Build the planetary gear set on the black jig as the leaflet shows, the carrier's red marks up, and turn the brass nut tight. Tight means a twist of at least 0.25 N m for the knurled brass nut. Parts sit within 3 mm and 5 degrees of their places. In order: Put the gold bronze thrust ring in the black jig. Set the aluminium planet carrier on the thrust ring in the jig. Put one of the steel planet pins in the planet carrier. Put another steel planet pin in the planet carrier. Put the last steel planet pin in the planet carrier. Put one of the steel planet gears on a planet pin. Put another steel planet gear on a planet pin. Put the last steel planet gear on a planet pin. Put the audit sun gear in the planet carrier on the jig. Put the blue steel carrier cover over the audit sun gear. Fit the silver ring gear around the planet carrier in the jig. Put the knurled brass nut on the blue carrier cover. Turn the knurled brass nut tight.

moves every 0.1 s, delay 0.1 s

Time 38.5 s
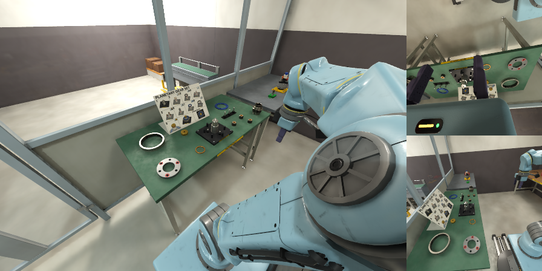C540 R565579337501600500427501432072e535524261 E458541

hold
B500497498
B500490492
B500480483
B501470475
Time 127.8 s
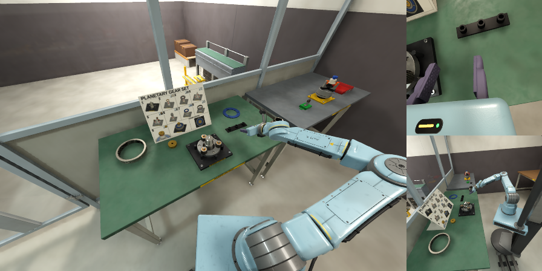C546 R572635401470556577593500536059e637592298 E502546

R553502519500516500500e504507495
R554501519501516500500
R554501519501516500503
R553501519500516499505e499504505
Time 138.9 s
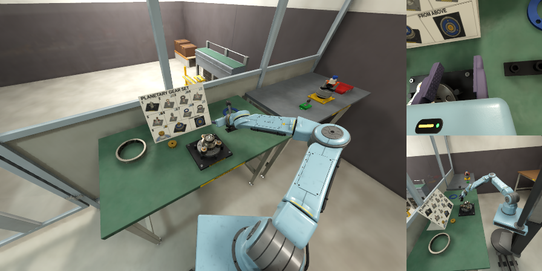C546 R527636420458555572587500550050e611591332 E502546

R517520544501505500500e488521516
R516519544501506500500e485518516
R517520544500506500495e482517517
R517520544500505500500e480517517
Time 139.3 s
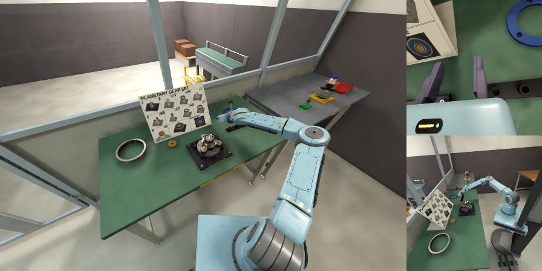C546 R533643438463554576590500544049e606600339 E502546

R517519544501505500500e477517518
R517519545501505500500e474519518
R516519544501505500496
R515517540501505500500
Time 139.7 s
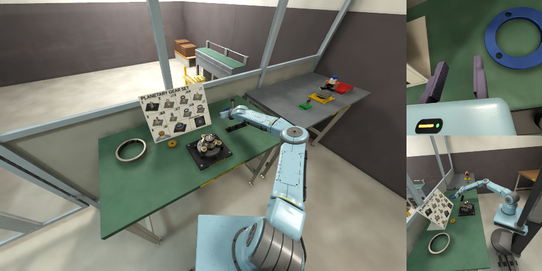C546 R542653460470554579593500536042e596607347 E502546

R512515534501504500500
R509511525501503500500
R506508517500502500500
R503504509
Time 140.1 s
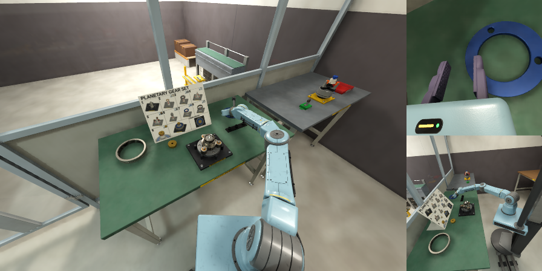C546 R547658473474553581595500531040e584617353 E502546

hold
hold
hold
hold
R499506503500501500497
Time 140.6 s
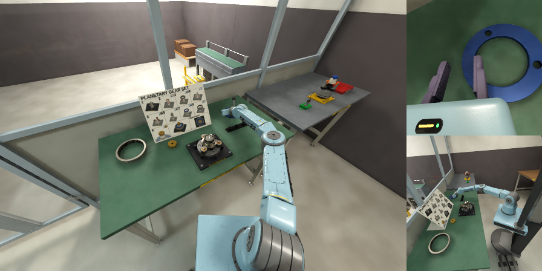C546 R547659474474553581595500530040e581620354 E502546

R497512505
R497515505
R499512504501500500494
R498509502
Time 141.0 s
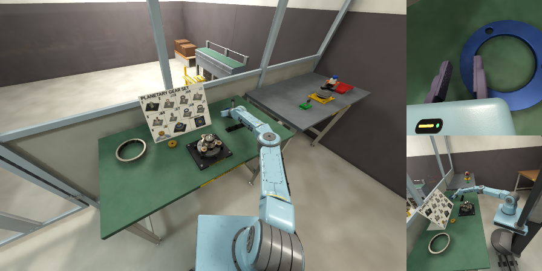C546 R547663476475553581596500529037e578623355 E502546

R497505500
R498502499
hold
hold
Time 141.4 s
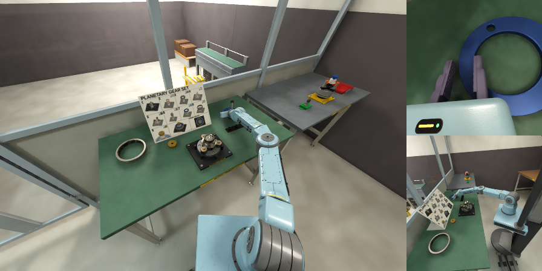C546 R546666476475553581596500529031e576625356 E502546

R500501500500500500470
hold
hold
R500501500
hold
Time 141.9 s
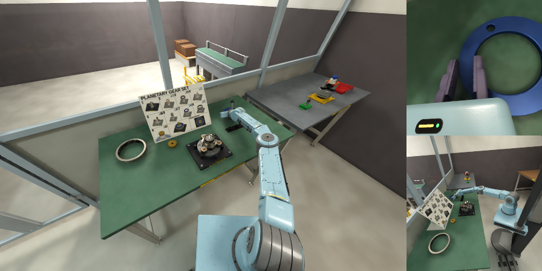C546 R546666476475552581596500529025e576625356 E502546

hold
hold
hold
R508501497497500499500
R517501493494500498500
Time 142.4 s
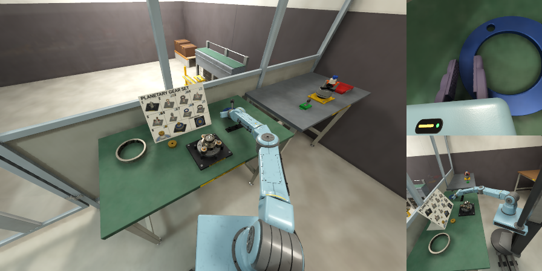C546 R546666476475553581596500529025e576625356 E502546

R529501488491500497500
R536501485489500496500
R540501483487500495500
R540501483487501495500
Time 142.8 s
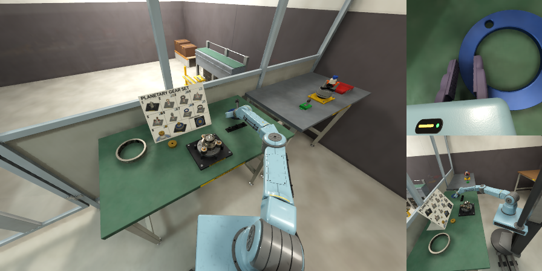C546 R557666470477565573595500530025e583623354 E502546

R541501482486501495500
R541501482486500496500
R542501482486501496500
R539501483487501495500
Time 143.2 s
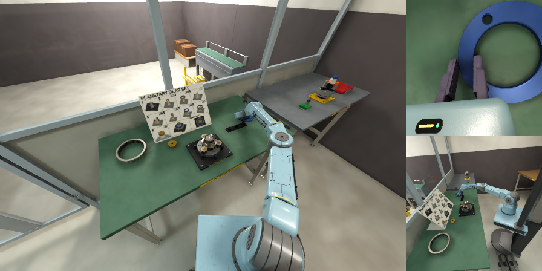C546 R574666463481579558595500530024e588619352 E502546

R539501483486501495500
R537501482486500495500
R530501476487500496500
R526501468487501495500
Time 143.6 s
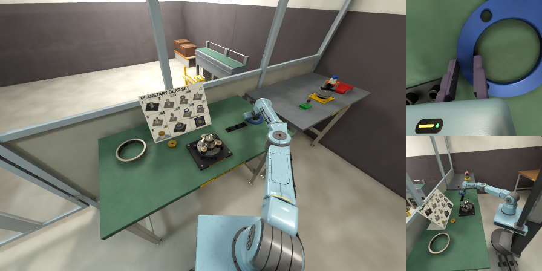C546 R589667455486590541595500531024e585618353 E502546

R524501463486501495500
R521502463486500495500
R521500462486500495500
R521500462486501495500
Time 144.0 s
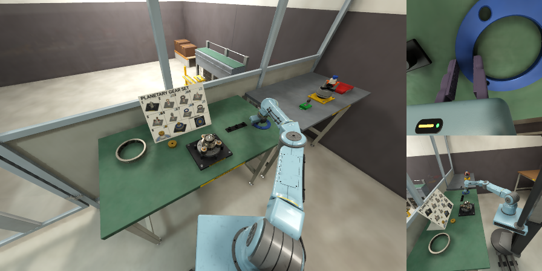C546 R599667439493597523595500530024e597614347 E502546

R519500464487501496500e519493488
R518500467488500496500e516495490
R514500474490500496500e511496491
R510501483493500497510e506498494
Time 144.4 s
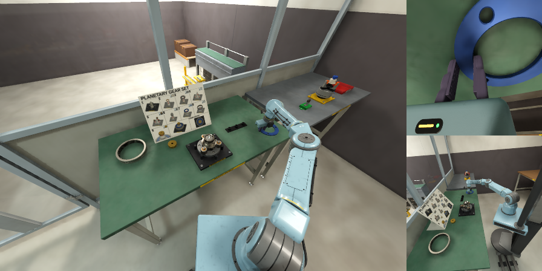C546 R607667425498600505595500530024e605610341 E502546

R505500491496500499507e502498498
R503500497
R501500501500500499500
hold
